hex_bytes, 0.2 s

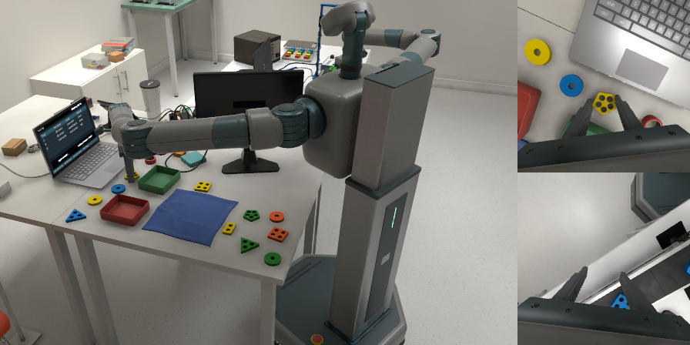R 419 853 2049, 0 100 0, -87 0 -49, 77. L -484 954 1450, 0 100 0, -24 0 97, 53. Base. Camera 970, 0 54 84, 100 0 0

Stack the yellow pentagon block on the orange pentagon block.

80080080080080080066B7CD7E564380080080EAAD800800800
